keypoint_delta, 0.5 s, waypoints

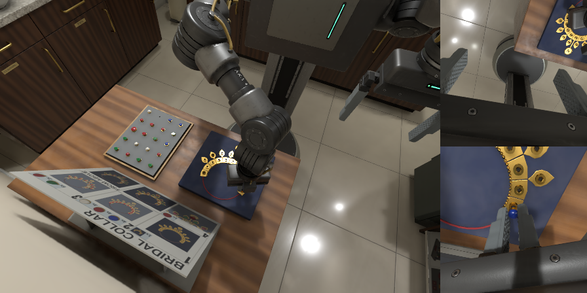R 89 626 234, 0 100 0, 100 0 7, 12. L 294 297 234, 0 100 0, -93 0 37, 110. Base. Camera 679, 2 85 52, 100 -3 0

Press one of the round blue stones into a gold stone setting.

R500521500512500500488500498 L500500500
